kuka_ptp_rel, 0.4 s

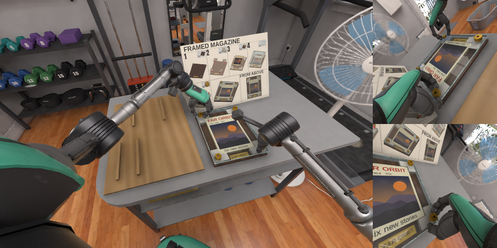R joints 45 21 -54 104 9 -95 66, 516 -53 842, -1 0 -100, 97 -25 0, 27, tips 16 26 124, 23 68 125, 5 69 125, -10 40 59, -22 41 54. L joints 54 31 -32 65 76 -81 -62, 591 213 843, 0 0 -100, -29 96 1, 28, tips 15 -26 124, 23 -69 125, 6 -69 125, -10 -41 59, -22 -41 54. Torso joints 248. Base. Head 25 40. Camera 128 37 1301, 61 32 -72, 42 -90 -5

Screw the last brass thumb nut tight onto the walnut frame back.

R: PTP_REL {A1 2.58, A2 11.19, A3 1.24, A4 -0.36, A5 28.90, A6 23.64, A7 -41.91}
R: GRIP(30.5)
R: SET_thumb({thumb_x -0.7, thumb_y 0.3, thumb_z -0.1})
R: SET_index({index_x 0.6, index_y 1.0, index_z -0.2})
R: SET_middle({middle_x 0.7, middle_y -0.8, middle_z -0.3})
R: SET_ring({ring_x 0.1, ring_y -0.3, ring_z 3.9})
R: SET_little({little_x 1.1, little_y -1.6, little_z 4.0})
L: PTP_REL {A1 -11.44, A2 5.04, A3 1.14, A4 22.46, A5 -26.56, A6 11.55, A7 55.32}
L: GRIP(28.3)
L: SET_index({index_x 1.0, index_y 1.3, index_z 0.0})
L: SET_ring({ring_x 0.1, ring_y 1.8, ring_z 1.8})
L: SET_little({little_x 0.5, little_y 1.2, little_z 4.2})
